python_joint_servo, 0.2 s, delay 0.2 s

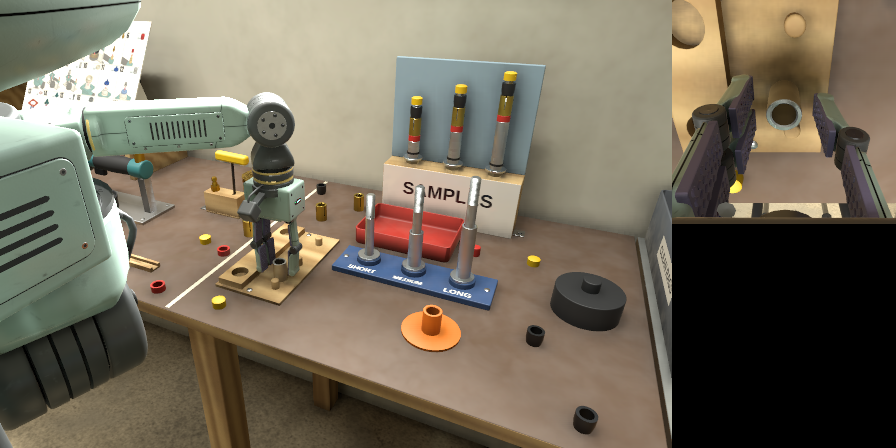R joints -69 99 86 119 80 89 129, 640 66 802, -1 0 -100, 1 -100 0, 42. Torso joints 572. Base. Camera 66 -329 1236, 79 39 -47, 44 -90 -1
arm.servo_j([-1.211, 1.721, 1.501, 2.083, 1.400, 1.560, 2.255])
arm.gripper.move(0.042)
torso.move(0.572)
base.move(0.000, 0.000, 0.000)

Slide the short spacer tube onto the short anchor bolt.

arm.servo_j([-1.211, 1.722, 1.500, 2.084, 1.400, 1.560, 2.255])
arm.gripper.move(0.002)
